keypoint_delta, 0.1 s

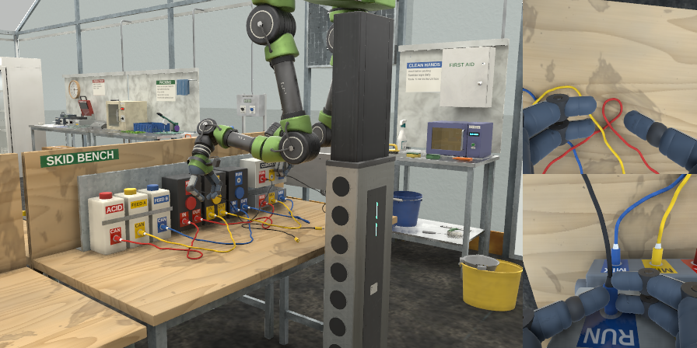R 112 387 2337, 3 100 8, -61 8 -79, 3, tips 0 -9 126, 12 10 130, -12 11 130. L -179 343 1596, 19 97 -17, -66 0 -75, 24, tips 0 21 130, 12 -20 130, -12 -20 130. Base. Camera 546, 0 16 99, 100 0 0

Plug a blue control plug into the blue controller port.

R501501499508498511492501489t500490503i500508500m500508500 L500500500503500503497500496t500500500i500500500m500500501 B500500500
